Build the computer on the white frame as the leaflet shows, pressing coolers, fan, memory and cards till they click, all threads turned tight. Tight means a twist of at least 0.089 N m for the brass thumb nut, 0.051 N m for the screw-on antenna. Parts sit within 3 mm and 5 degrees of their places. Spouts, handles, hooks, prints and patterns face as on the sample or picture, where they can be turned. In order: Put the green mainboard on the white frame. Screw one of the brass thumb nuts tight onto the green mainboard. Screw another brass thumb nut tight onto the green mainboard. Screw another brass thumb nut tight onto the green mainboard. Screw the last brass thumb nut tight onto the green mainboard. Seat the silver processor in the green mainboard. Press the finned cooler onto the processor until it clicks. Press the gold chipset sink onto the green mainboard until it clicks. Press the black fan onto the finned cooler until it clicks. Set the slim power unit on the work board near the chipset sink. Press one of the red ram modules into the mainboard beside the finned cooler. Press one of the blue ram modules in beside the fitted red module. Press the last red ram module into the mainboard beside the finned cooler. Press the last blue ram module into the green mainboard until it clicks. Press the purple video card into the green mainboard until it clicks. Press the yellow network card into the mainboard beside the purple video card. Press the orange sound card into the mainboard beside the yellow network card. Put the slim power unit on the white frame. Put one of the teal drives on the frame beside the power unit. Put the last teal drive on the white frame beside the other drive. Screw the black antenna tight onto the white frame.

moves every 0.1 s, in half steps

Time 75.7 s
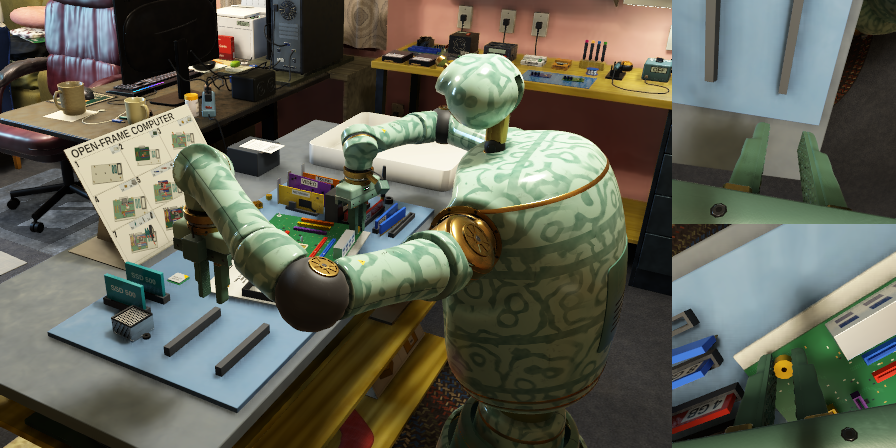C526 R513680616499600500429499430015e564631664 L450647487500600500585500448026e489611433

R496502500500610500500
R497502502500610500500
R498502501500608500500
R498502501500608500500
R498502501500610500500
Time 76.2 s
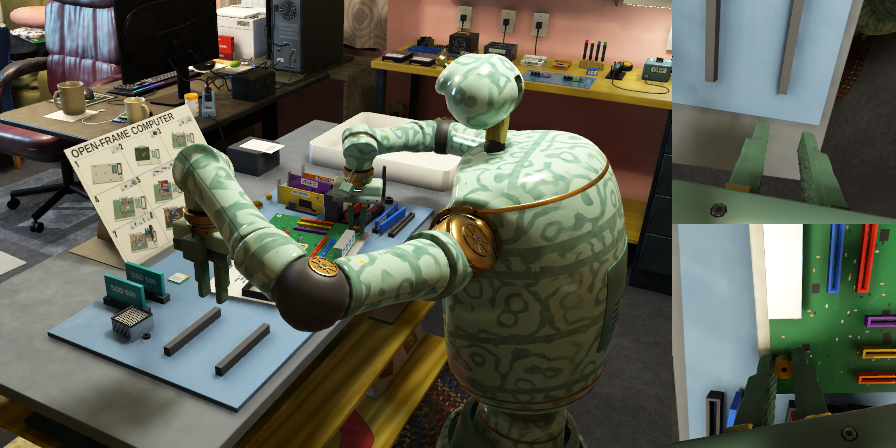C526 R512680616499600500402499522015e564638664 L450647487500600500585500448026e489611433

R497502499499610498500
R497502499497610499500
R497502499498610501500e503532494
R497502499500602500500
R497502499499564498500
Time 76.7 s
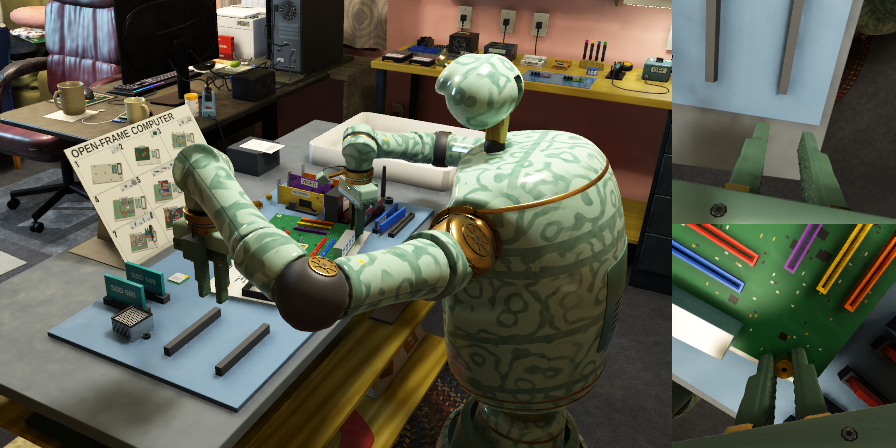C526 R512680616499600500465500594015e564646662 L450647488500600500585500448026e489612433

R497502499497524499500
hold
hold
R497502499500500500510
hold
